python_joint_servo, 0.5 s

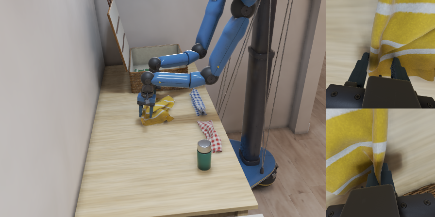R joints -27 19 79 -5 -92 -51, 529 -10 32, 14 -4 -99, 97 -21 14, 7. L joints -3 18 80 1 -90 -99, 579 189 36, 14 -3 -99, -97 21 -14, 46. Torso joints 716. Base. Camera 563 1616 926, -5 -85 -52, -99 9 -6
right.servo_j([-0.471, 0.323, 1.379, -0.094, -1.597, -0.892])
right.gripper.move(0.007)
left.servo_j([-0.044, 0.320, 1.397, 0.024, -1.580, -1.735])
left.gripper.move(0.046)
torso.move(0.716)
base.move(0.000, 0.000, 0.000)

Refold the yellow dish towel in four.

right.gripper.move(0.005)
left.servo_j([-0.044, 0.324, 1.408, 0.024, -1.594, -1.735])
